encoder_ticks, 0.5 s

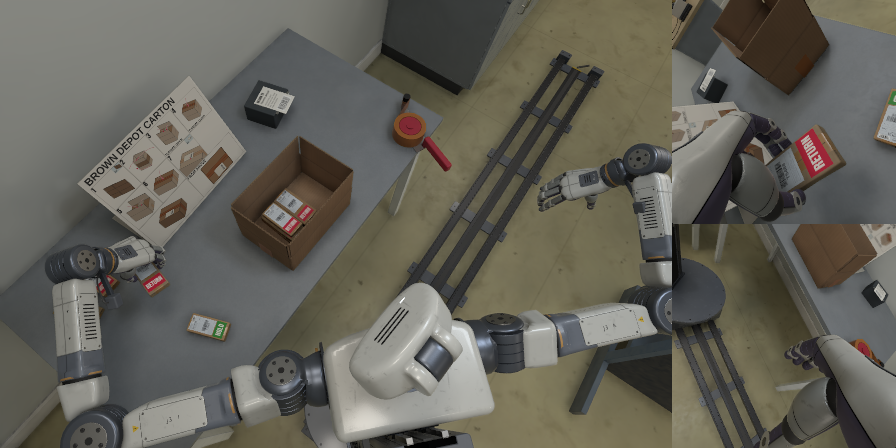R joints 33 95 -18 86 120 -100 -76, 379 -546 234, -4 -17 -98, 23 96 -17, 96, tips 15 -12 123, 21 106 124, 4 107 125, -12 107 122, -28 104 102. L joints 69 100 -59 95 117 -81 -63, 393 536 201, 1 17 -99, -53 84 14, 48, tips 15 -15 124, 24 -78 125, 6 -78 125, -10 -42 56, -22 -42 51. Torso joints 609. Base. Camera 8 160 1227, 39 -10 -92, -17 -98 3
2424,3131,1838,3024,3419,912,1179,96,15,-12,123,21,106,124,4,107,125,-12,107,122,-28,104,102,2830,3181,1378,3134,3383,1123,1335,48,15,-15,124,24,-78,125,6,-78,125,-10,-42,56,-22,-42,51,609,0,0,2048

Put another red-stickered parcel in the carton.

2424,3129,1839,3023,3417,911,1179,96,15,-13,123,21,106,125,4,107,125,-12,107,122,-29,104,103,2879,3036,1504,3317,3284,1033,1732,33,15,-30,122,23,-71,124,6,-71,124,-10,-43,56,-21,-41,51,609,0,0,2048
